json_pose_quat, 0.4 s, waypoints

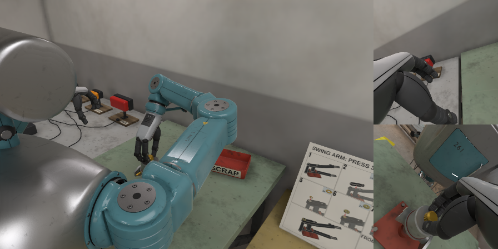R 458 -76 975, 0 0 -100, -98 22 0, 19, tips 16 30 124, 21 64 126, 4 64 125. L 558 201 1040, 21 -24 -95, -98 -12 -18, 76, tips 15 -1 125, 21 -92 125, 4 -92 125. Base. Camera -172 -392 1460, 84 26 -47, 30 -95 1
{"right": {"position": [0.458, -0.076, 0.975], "rotation": [0.000, 0.626, -0.780, -0.001], "gripper": 0.019, "thumb": [0.016, 0.030, 0.124], "index": [0.021, 0.064, 0.126], "middle": [0.004, 0.064, 0.125]}, "left": {"position": [0.558, 0.201, 1.040], "rotation": [0.018, 0.732, -0.662, 0.159], "gripper": 0.076, "thumb": [0.015, -0.001, 0.125], "index": [0.021, -0.092, 0.125], "middle": [0.004, -0.092, 0.125]}, "base": [0.000, 0.000, 0.000]}

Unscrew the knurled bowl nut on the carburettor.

{"right": {"position": [0.457, -0.076, 0.976], "rotation": [-0.001, 0.280, -0.960, 0.002], "gripper": 0.028, "thumb": [0.016, 0.025, 0.124], "index": [0.021, 0.069, 0.126], "middle": [0.004, 0.068, 0.125]}}
